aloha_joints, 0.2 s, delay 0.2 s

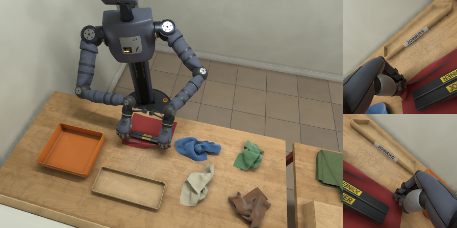R joints 51 20 -71 96 6 -94 83, 590 -76 45, 18 -8 -98, 92 -34 20, 0, tips 13 43 122, 23 51 126, 3 51 126, -13 50 122, -27 53 109. L joints 59 35 -72 84 38 -44 38, 670 124 44, 19 -7 -98, -92 35 -20, 0, tips 16 -40 125, 22 -52 126, 3 -48 125, -12 -47 122, -28 -49 110. Torso joints 683. Base. Camera 1194 135 1219, -53 5 -85, 11 99 -1
[1.031, 0.603, -1.263, 1.460, 0.658, -0.771, 0.659, 0.00, 0.016, -0.040, 0.125, 0.022, -0.052, 0.126, 0.003, -0.048, 0.125, -0.012, -0.047, 0.122, -0.028, -0.049, 0.110, 0.892, 0.343, -1.232, 1.676, 0.096, -1.637, 1.454, 0.00, 0.013, 0.043, 0.122, 0.023, 0.051, 0.126, 0.003, 0.051, 0.126, -0.013, 0.050, 0.122, -0.027, 0.053, 0.109, 0.683, 0.000, 0.000, 0.000]

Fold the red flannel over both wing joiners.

[1.031, 0.602, -1.264, 1.458, 0.659, -0.771, 0.658, 0.00, 0.018, -0.072, 0.110, 0.019, -0.033, 0.117, 0.004, -0.040, 0.121, -0.012, -0.047, 0.122, -0.028, -0.049, 0.110, 0.890, 0.346, -1.213, 1.664, 0.131, -1.623, 1.441, 0.11, 0.014, 0.030, 0.123, 0.024, 0.060, 0.127, 0.002, 0.062, 0.126, -0.012, 0.060, 0.121, -0.028, 0.062, 0.110, 0.683, 0.000, 0.000, 0.000]
